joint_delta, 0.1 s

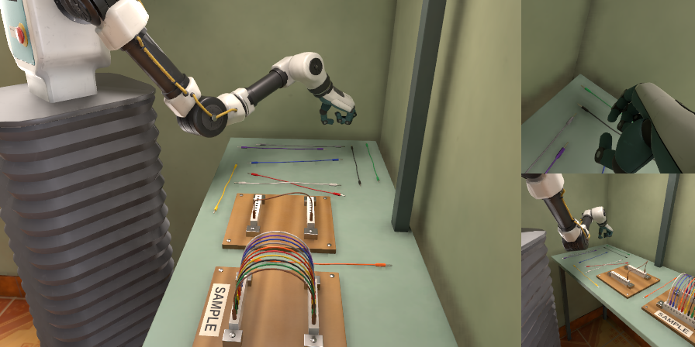R joints 29 10 81 -4 -71 42, 607 -338 83, 15 18 -97, 78 -63 1, 8, tips 18 31 106, 18 64 108, 6 43 74, -10 40 66, -21 39 60. Torso joints 366. Base. Camera -388 -1053 513, 62 65 -44, 72 -69 -1

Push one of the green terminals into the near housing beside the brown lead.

R498502503502499500501t500500500i500500500m500500500r500500499l500499500 B536503498
